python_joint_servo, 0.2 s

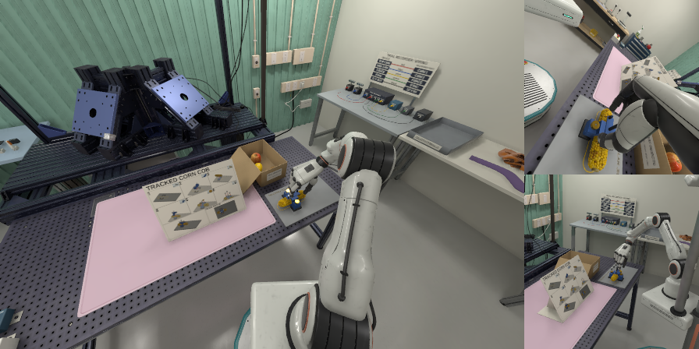R joints 19 46 81 -113 -101 67, 599 -52 131, 2 14 -99, -34 93 13, 40, tips 21 21 177, 22 103 178, 9 62 106, -14 57 93, -30 55 85. Torso joints 579. Base. Camera 24 154 848, 71 -2 -71, -3 -100 0
arm.servo_j([0.331, 0.795, 1.418, -1.979, -1.759, 1.166])
arm.gripper.move(0.040)
arm.move_thumb(0.021, 0.021, 0.177)
arm.move_index(0.022, 0.103, 0.178)
arm.move_middle(0.009, 0.062, 0.106)
arm.move_ring(-0.014, 0.057, 0.093)
arm.move_little(-0.030, 0.055, 0.085)
torso.move(0.579)
base.move(0.000, 0.000, 0.000)

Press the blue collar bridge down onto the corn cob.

arm.servo_j([0.310, 0.835, 1.357, -1.999, -1.847, 1.119])
arm.gripper.move(0.034)
arm.move_thumb(0.021, 0.026, 0.177)
arm.move_index(0.022, 0.098, 0.178)
arm.move_middle(0.009, 0.062, 0.105)
